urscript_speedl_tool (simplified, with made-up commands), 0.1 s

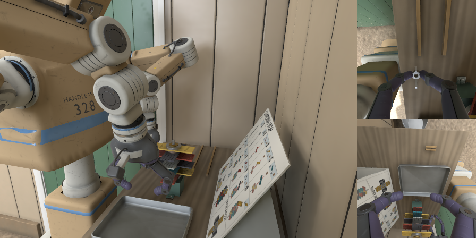R -75 294 437, 7 97 25, -96 0 26, 52, tips 0 -34 133, 0 34 133. L -114 425 804, -1 100 1, 97 1 -26, 12, tips 0 14 145, 0 -15 146. Base. Camera 465, 0 29 96, 100 0 0

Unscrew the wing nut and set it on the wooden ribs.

right: speedl(in_tool([0.000, 0.000, 0.000, 0.00, 0.00, 0.00]), a=5)
right: rq_move(150)
right: set_thumb([0.000, 0.000, 0.000])
right: set_index([0.000, 0.000, 0.000])
left: speedl(in_tool([-0.003, 0.004, 0.060, 0.00, 0.00, 0.00]), a=5)
left: rq_move(255)
left: set_thumb([0.000, 0.000, 0.000])
left: set_index([0.000, 0.000, 0.000])
set_base([0.000, 0.000, 0.00])
